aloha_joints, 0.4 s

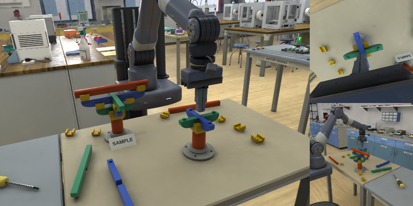R joints 0 43 68 0 70 0, 589 -3 154, -1 0 -100, -1 -100 0, 0. Torso joints 482. Base. Camera 1136 -363 435, -86 34 -38, 38 92 -4
[0.006, 0.747, 1.184, 0.002, 1.219, 0.002, 0.00, 0.482, 0.000, 0.000, 0.000]

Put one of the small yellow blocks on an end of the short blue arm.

[-0.124, 0.648, 1.363, 0.002, 1.139, 0.181, 0.37, 0.482, 0.000, 0.000, 0.000]
